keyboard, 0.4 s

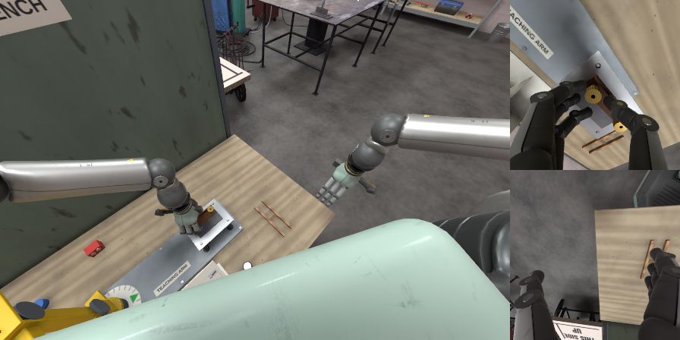R 313 621 354, 3 99 17, -70 14 -70, 126, tips 0 -86 138, 23 85 140, 0 85 140, -23 84 140. L -228 696 235, 0 100 0, -4 0 100, 34, tips 0 22 144, 23 -21 146, 0 -30 147, -23 -10 143. Base. Camera 836, 0 83 56, 100 0 0

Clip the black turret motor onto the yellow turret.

L> z3 thumb 0 -3 1 index 0 4 1 middle 0 4 0 ring 0 -7 2
